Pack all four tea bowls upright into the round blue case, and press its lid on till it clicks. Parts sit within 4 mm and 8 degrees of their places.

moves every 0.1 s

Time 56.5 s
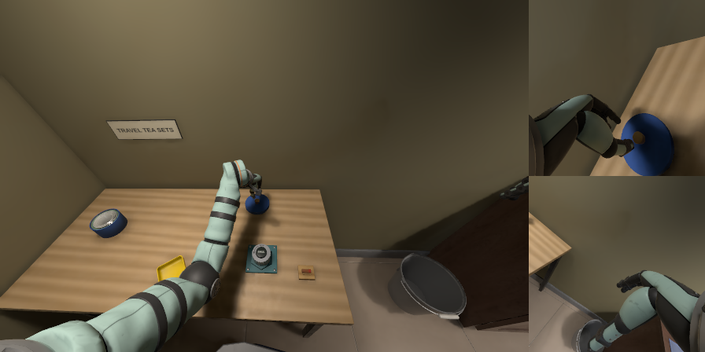C543 R609566291500600500520500598081t513490603i518589604m503590605e619512196 L487633368500600500461500408019t513483604i513439605m505464562e458613281

L500522498e498505494
L499519499e501503495
L499516499e501502496
L499511499e499501498
L499507499e497501500
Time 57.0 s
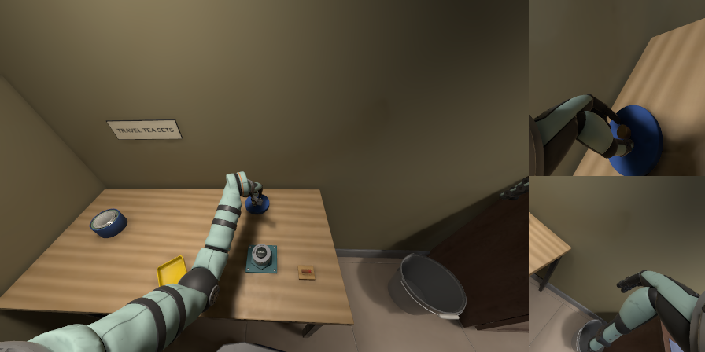C543 R609566291500600500520500598081t513490603i518589604m503590605e619512196 L488643368500600500461500408019t513483604i513439605m505464562e457615278

Le497500501
hold
hold
Lt500497500i500502500
Lt500495500i500504500
hold
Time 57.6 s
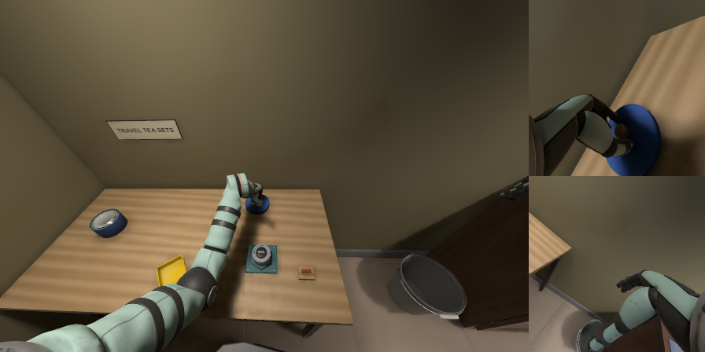C543 R609566291500600500520500598081t513490603i518589604m503590605e619513196 L488644368500600500461500408017t513481604i513440605m505464562e457615278

Lt500496500i500504500
Lt500496500i500504500
Lt500496500i500504500
Li500504500
Lt500502500i500505500
